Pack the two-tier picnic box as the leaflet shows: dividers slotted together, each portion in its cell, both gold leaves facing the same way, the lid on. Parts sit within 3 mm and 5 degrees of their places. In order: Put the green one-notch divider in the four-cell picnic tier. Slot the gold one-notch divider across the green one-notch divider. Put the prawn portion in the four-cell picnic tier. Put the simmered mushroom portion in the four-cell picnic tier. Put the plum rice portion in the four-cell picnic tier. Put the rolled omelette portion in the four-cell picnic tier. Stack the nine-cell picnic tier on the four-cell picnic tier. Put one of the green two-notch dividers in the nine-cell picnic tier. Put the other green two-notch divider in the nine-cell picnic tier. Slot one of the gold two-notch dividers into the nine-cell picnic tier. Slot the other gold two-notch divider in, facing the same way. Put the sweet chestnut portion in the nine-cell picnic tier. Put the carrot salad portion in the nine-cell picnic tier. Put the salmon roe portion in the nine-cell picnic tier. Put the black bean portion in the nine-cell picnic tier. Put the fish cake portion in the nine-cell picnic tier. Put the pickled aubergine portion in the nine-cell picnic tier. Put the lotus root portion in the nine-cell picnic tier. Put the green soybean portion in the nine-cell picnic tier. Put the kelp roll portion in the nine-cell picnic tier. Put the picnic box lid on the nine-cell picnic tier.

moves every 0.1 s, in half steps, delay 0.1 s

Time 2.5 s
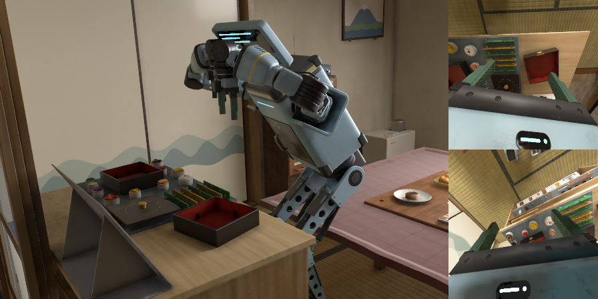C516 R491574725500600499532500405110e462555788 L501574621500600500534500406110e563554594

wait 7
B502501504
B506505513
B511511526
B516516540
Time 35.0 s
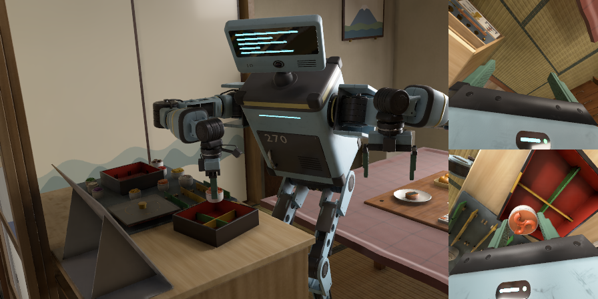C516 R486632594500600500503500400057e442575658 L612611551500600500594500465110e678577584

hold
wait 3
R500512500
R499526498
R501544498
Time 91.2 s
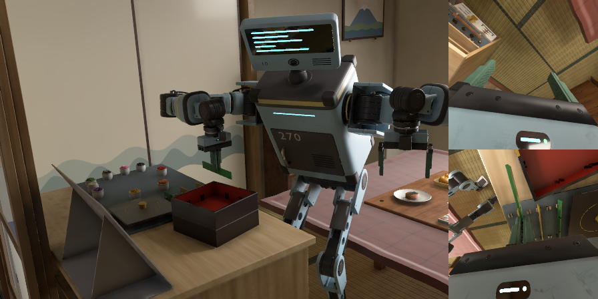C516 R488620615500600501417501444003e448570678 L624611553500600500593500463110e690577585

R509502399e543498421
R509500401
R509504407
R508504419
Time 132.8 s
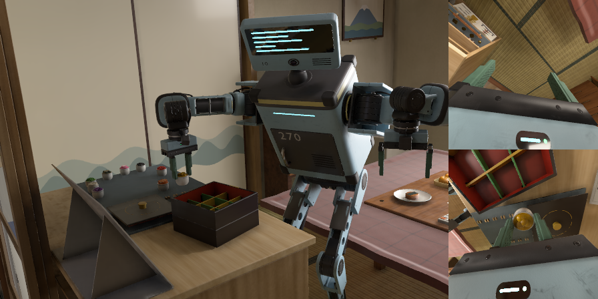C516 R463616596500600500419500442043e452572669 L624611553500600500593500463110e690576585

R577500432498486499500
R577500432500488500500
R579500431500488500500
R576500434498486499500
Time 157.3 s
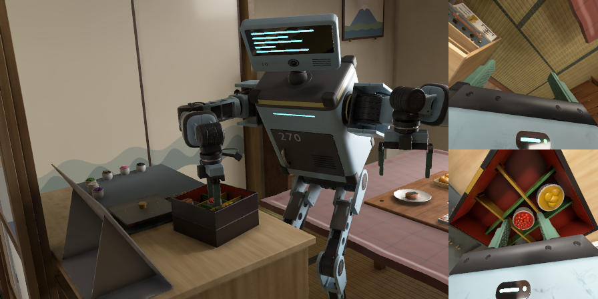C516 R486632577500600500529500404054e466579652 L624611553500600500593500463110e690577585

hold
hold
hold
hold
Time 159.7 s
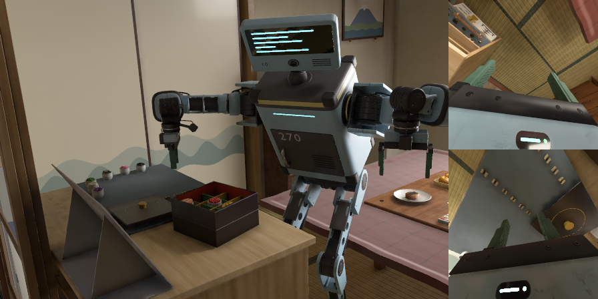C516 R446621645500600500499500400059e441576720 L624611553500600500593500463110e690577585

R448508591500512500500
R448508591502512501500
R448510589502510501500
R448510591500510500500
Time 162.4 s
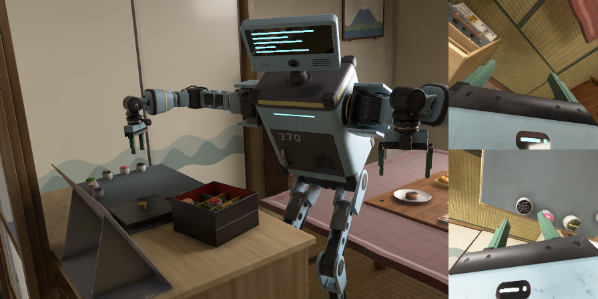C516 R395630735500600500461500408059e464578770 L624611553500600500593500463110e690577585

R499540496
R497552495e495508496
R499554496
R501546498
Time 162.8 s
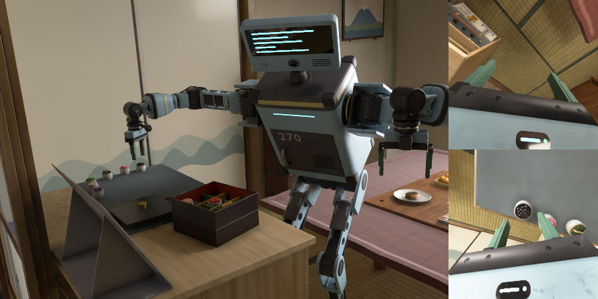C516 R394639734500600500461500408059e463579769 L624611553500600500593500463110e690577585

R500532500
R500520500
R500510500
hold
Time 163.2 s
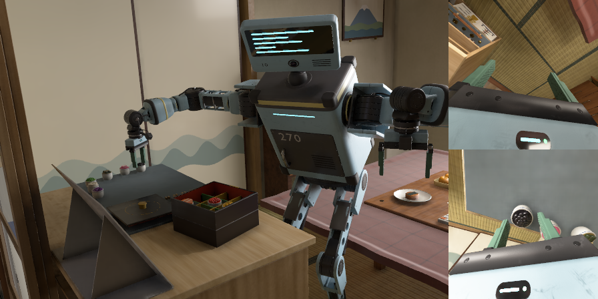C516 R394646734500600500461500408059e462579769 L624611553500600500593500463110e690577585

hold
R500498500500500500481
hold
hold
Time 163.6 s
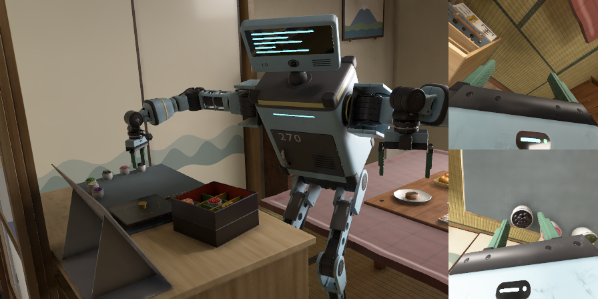C516 R394646734500600500461500408047e463579769 L624611553500600500593500463110e690577585

hold
hold
R500500500500500500496
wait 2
R500486500
R500470500
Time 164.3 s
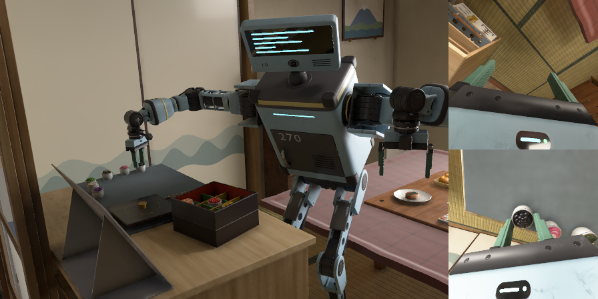C516 R394646734500600500461500408043e463579769 L624611553500600500593500463110e690577585

R500442500
R504420493
R521420470500498500500
R540436445500496500500e499504502
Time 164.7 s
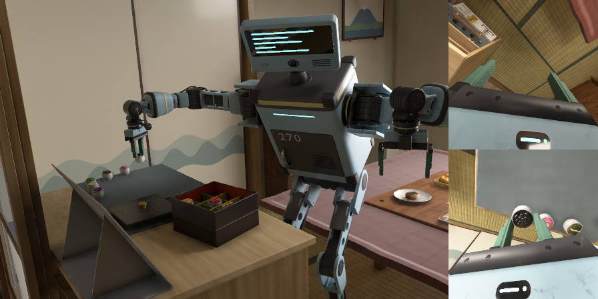C516 R396630731500600500462500408043e464578770 L624611553500600500593500463110e690577585

R554462424501494498500e500508500
R561482413501492498500
R564492410500492500500
R566494410498492499500
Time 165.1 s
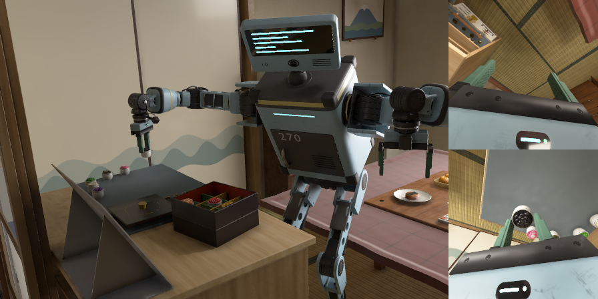C516 R409624713499600501466500406043e463578769 L624611553500600500593500463110e690577585

R566494410499492498500
R564494410501494498500
R564494410500494500500
R567492408498492499500
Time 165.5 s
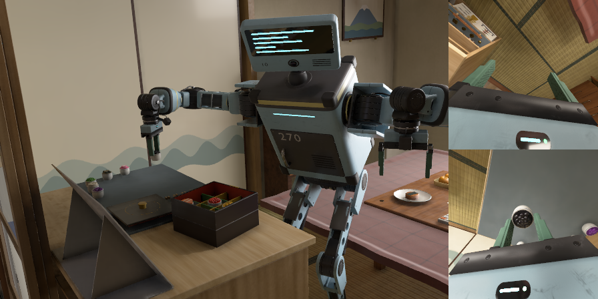C516 R423623694499600501471500404043e457577763 L624611553500600500593500463110e690577585

R564492410498492499500
R564494410501492498500
R564494410501492498500
R566492410500492500500e464494426 Le498500499
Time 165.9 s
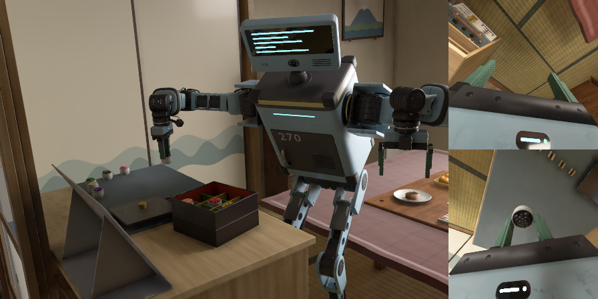C516 R436621677500600500476500403043e451578754 L624611553500600500593500463110e690577585

R564492410500494500500e466490422
R562490411498494499500
R564492410498492499500
R564492410500492500500
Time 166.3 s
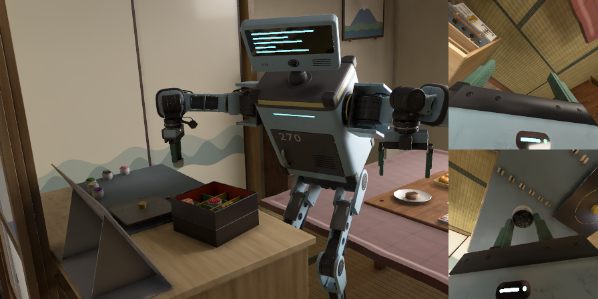C516 R451619655500600500482500402043e443576731 L624611553500600500593500463110e690577585

R564494410500492500500
R564494410498492499500e493486396
R564492410498494499500
R564492410500494500500
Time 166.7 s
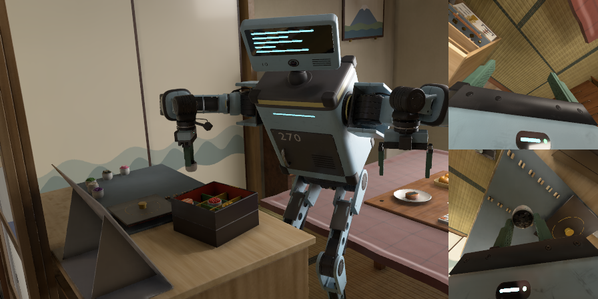C516 R464618637500600500487500401043e440575713 L624611553500600500593500463110e690577585

R564494410500492500500
R565494408498492499500
R564496412498492499500e529492402
R564498412498492499500e537490402
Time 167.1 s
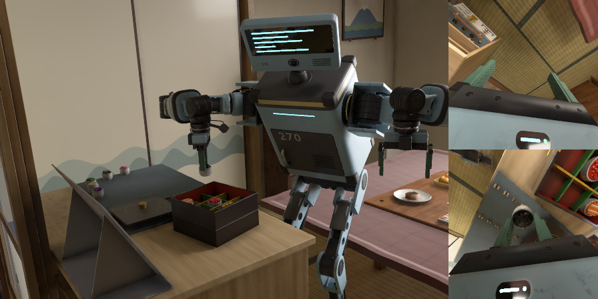C516 R478617618500600501492501400043e444573689 L624611553500600500593500463110e690577585

R565500408498494499500e546492401
R565500408500494500500e554496403
R564500410500492500500e561492407
R564500412498492501500e565494414
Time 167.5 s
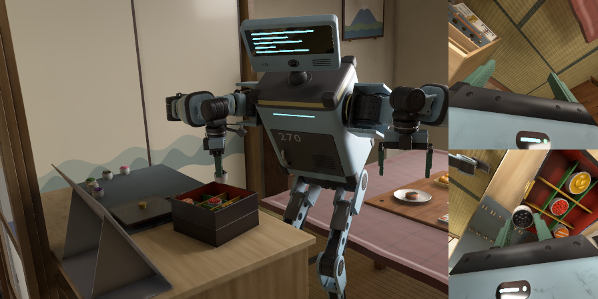C516 R494617595500600501498501400043e457571663 L624611553500600500593500463110e690577585

R561500415498492501500
R554500426498494499500
R540500445498496499500
R522500467
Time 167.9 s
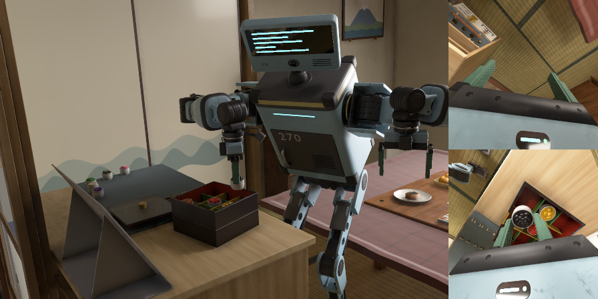C516 R506617580500600501503501400043e471571648 L624611553500600500593500463110e690577585

R508498486
R501498496
hold
hold
hold
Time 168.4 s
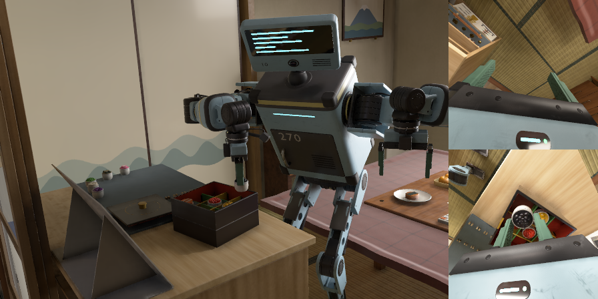C516 R507617578500600500503500400043e472571647 L624611553500600500593500463110e690577585

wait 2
R502512501
R502526501
R502542501
R500552500
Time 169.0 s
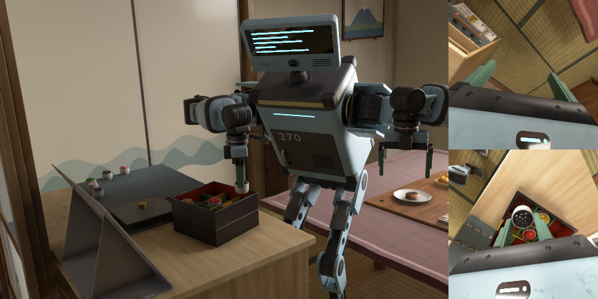C516 R507620578500600500503500400043e472573647 L624611553500600500593500463110e690577585

R500550500500498500500
R499540502
R499528502
R500518500
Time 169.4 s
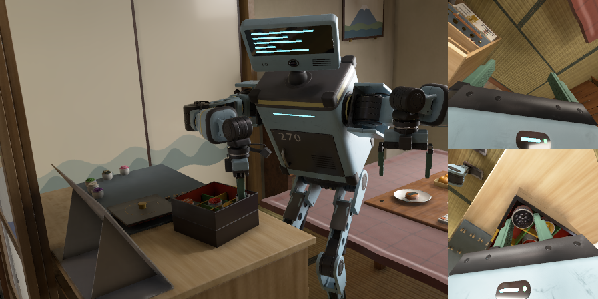C516 R507630578500600500504500400043e472577647 L624611553500600500593500463110e690577585

R500508500
R500502500
hold
hold
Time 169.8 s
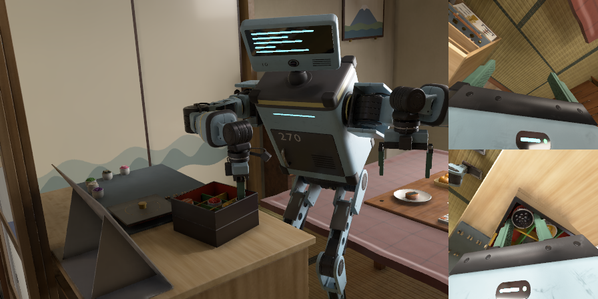C516 R507632578500600500504500400043e472579647 L624611553500600500593500463110e690577585

R500502500500500500515
R500502500500500500506
hold
hold
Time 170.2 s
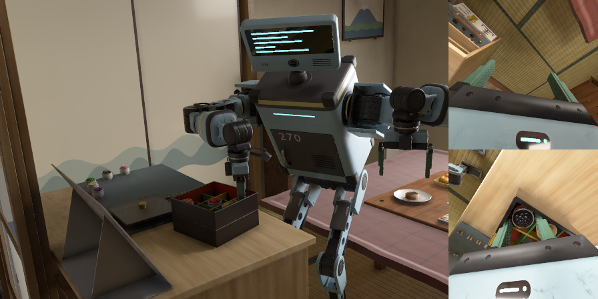C516 R507632578500600499504499400049e471579647 L624611553500600500593500463110e690577585

hold
hold
R500490500
R500472500
R500444500
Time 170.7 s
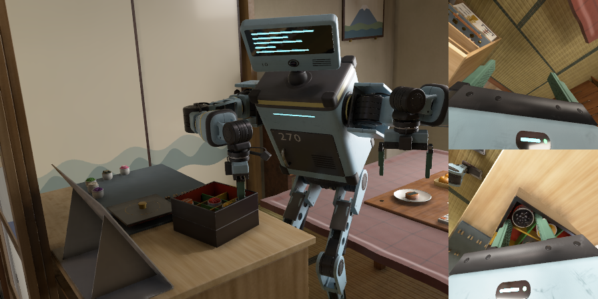C516 R507629578500600499504499400049e471577647 L624611553500600500593500463110e690577585

R494426507502502501510
R476430529500504500500
R454450554500506500500
R439480570501506498500
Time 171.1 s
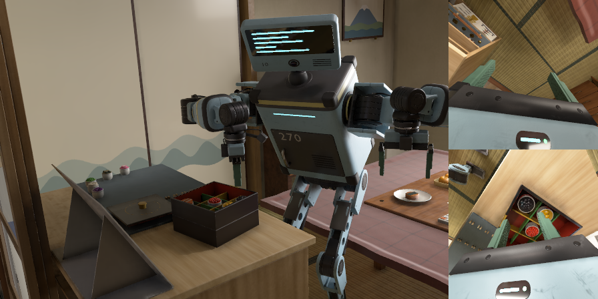C516 R502616584500600500501500400059e466571652 L624611553500600500593500463110e690577585

R431498578502508499500
R430508580502508501500e436504582
R432510581500508500500e441504587
R432510581500508500500e449504588
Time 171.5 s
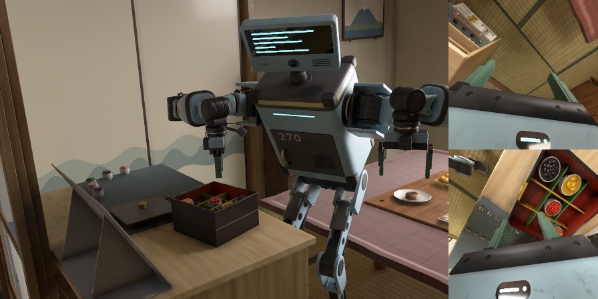C516 R489616599500600499496499400059e455571665 L624611553500600500593500463110e690577585

R430510582502508501500
R430508580502508501500
R432510581502508501500
R432510581502508501500
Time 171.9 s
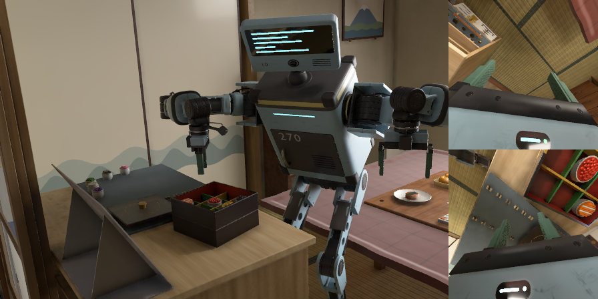C516 R472618619500600500489500401059e443573690 L624611553500600500593500463110e690577585

R430510580501508498500
R430508580501508498500
R432508581502508501500
R432508581502508501500e500502591
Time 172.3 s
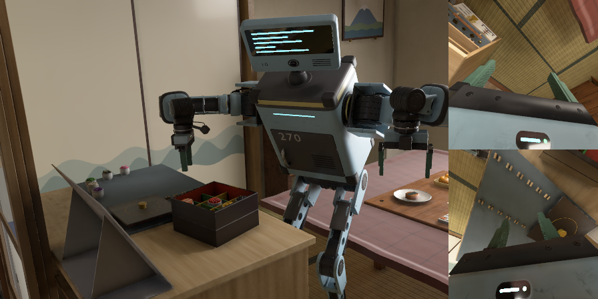C516 R457620637500600500483500401059e440576712 L624611553500600500593500463110e690577585

R433508579500508500500e506498591
R430508580500508500500
R430508580500508500500
R430510580502508501500
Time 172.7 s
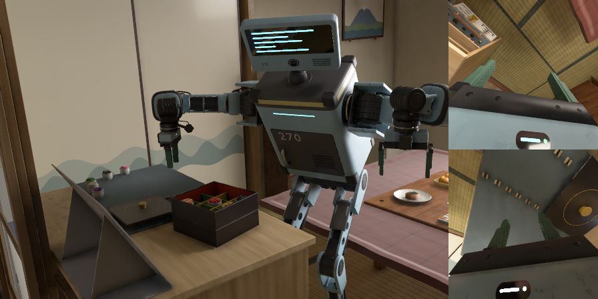C516 R442622654501600500477500403059e443577731 L624611553500600500593500463110e690577585

R430508580502508501500
R432508581500508500500
R432510581500508500500
R430510580501508502500
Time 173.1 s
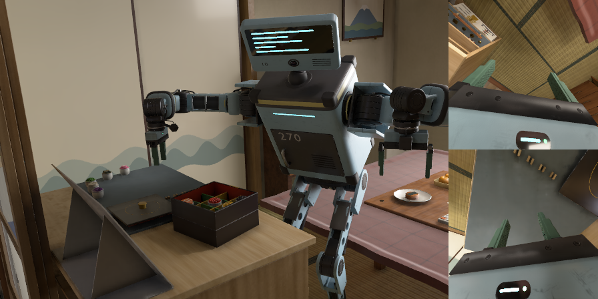C516 R428624669501600500472500404059e446577743 L624611553500600500593500463110e690577585

R431508578501510502500
R433508579500510500500
R430508580500508500500
R430508580500508500500
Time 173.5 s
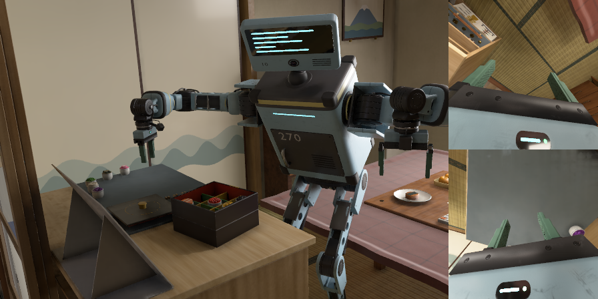C516 R411626689500600500465500406059e452578755 L624611553500600500593500463110e690577585

R430508580500508500500
R431510578500508500500
R430510580501508502500
R430508580501508502500
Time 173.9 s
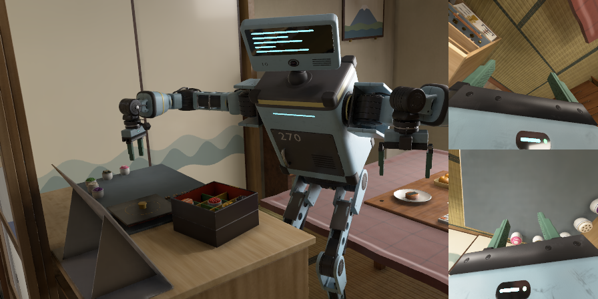C516 R396628707500600500460500409059e454577758 L624611553500600500593500463110e690577585

R431508578500508500500
R436508574500508500500
R443508563501506502500
R459506545501504502500
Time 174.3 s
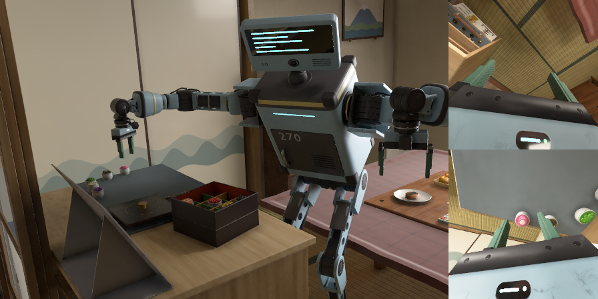C516 R384630721501600500455500411059e453578756 L624611553500600500593500463110e690577585

R476502527
R489500511500502500500
hold
hold
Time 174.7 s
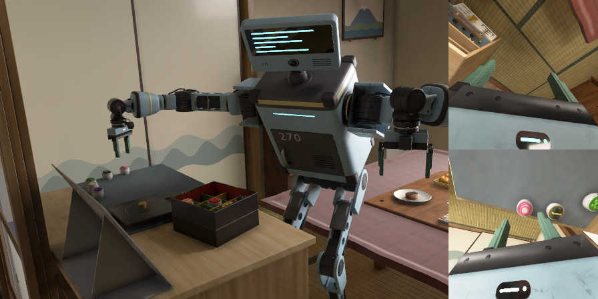C516 R379630727501600500453500412059e451578754 L624611553500600500593500463110e690577585

R500500500
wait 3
R501510498
R499522498
R499540496
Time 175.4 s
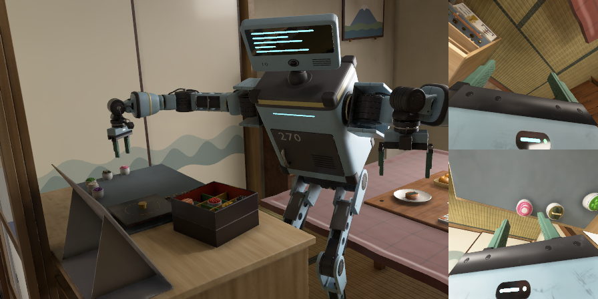C516 R379631727500600500453500412059e451578754 L624611553500600500593500463110e690577585

R499554496
R499554496
R499546498
R500530500
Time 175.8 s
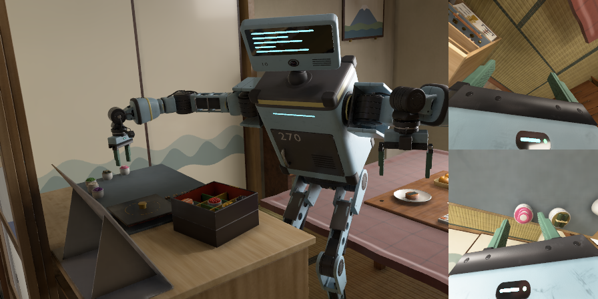C516 R379641726500600500453500412059e451580753 L624611553500600500593500463110e690577585

R502518501
R500508500
hold
hold
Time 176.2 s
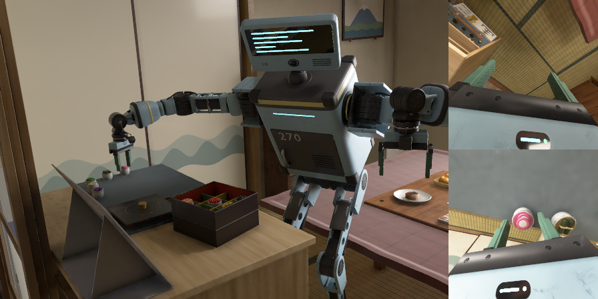C516 R379646726500600500453500412059e451581752 L624611553500600500593500463110e690577585

R500500500500500500481
hold
hold
hold
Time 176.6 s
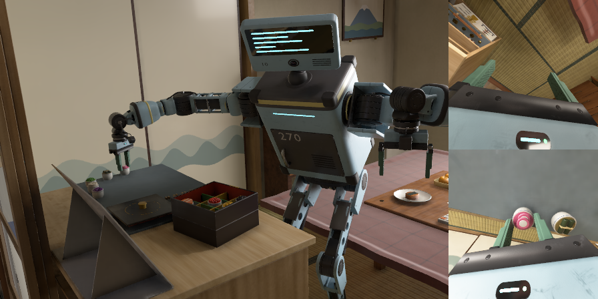C516 R379646726500600500453500412043e451581752 L624611553500600500593500463110e690577585

hold
R500500500500500500496
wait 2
R500486500
R501470498
R506446493
R515428481500498500500
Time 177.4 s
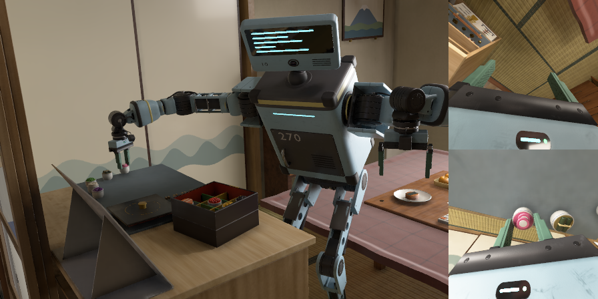C516 R379643726500600500453500412043e451580753 L624611553500600500593500463110e690577585

R536438458500488500500
R557462435500480500500
R567480421500476500500
R573488416501476498500
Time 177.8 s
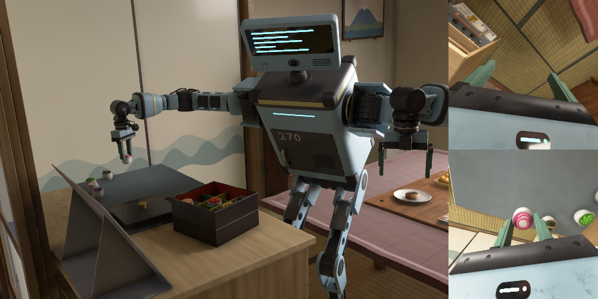C516 R386631717500600500460500408043e453578756 L624611553500600500593500463110e690577585

R573490416501478498500
R571490416499478498500
R573490416499476498500
R573490416501476498500
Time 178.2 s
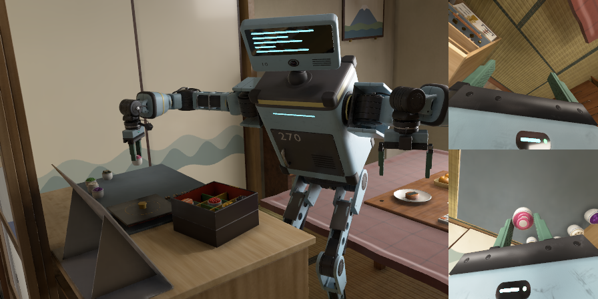C516 R404627697500600500479500402043e453578756 L624611553500600500593500463110e690577585

R571490416500478500500
R571490416498478499500
R571490416499478498500e478502459 Le500502500
R570490418501478498500
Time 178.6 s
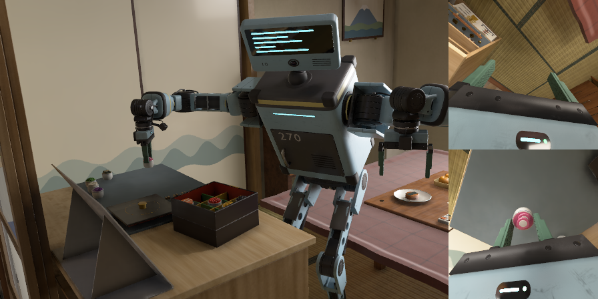C516 R419625679500600500496500400043e449579748 L624611553500600500593500463110e690577585

R571488416500476500500
R570492418500476500500
R570490418498478499500
R570490418500478500500
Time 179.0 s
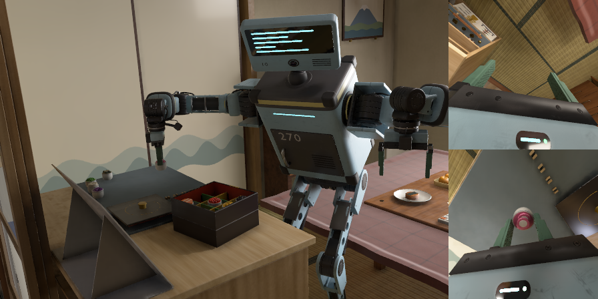C516 R435623660500600500514500401043e443580735 L624611553500600500593500463110e690577585

R570488418500478500500
R570488418501478498500e487498413
R570490418499478498500e492494409
R570490418498476499500
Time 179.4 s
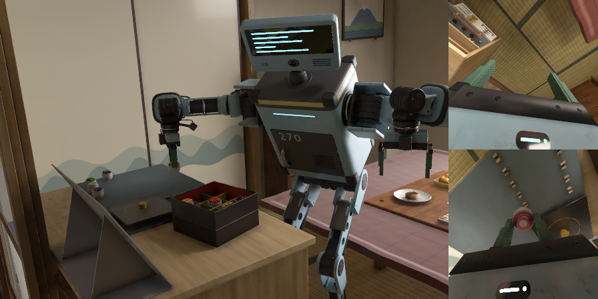C516 R450621642500600501530501405043e440580715 L624611553500600500593500463110e690578585

R570490418500476500500
R570488418500478500500
R570490418498478499500
R570492418498478499500
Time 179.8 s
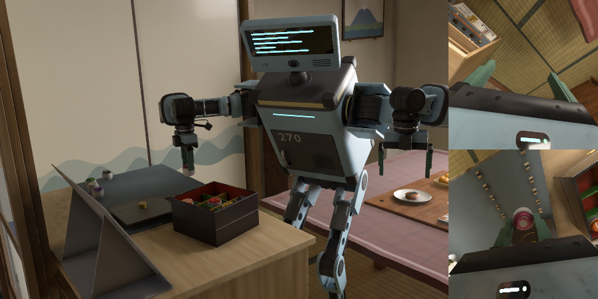C516 R466618624500600501546501411043e442580694 L624611553500600500593500463110e690578585

R571494416500478500500e531490403
R571498416500478500500
R571498416498476499500
R570502420498478499500
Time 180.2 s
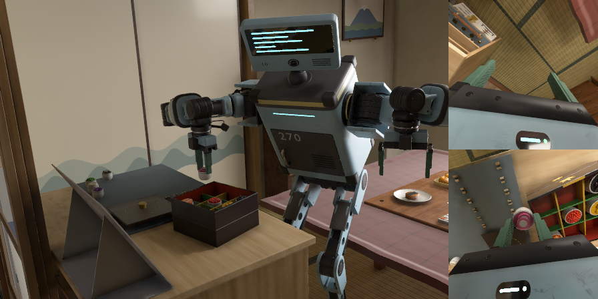C516 R481617606500600501560501420043e451578672 L624611553500600500593500463110e690577585

R562500426498480499500
R555500434498482499500
R540500453500488500500
R524500471500492500500
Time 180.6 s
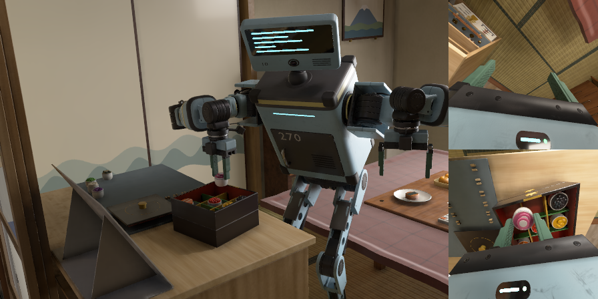C516 R495617591500600500571500430043e461578658 L624611553500600500593500463110e690577585

R510498488
R503498497
hold
hold
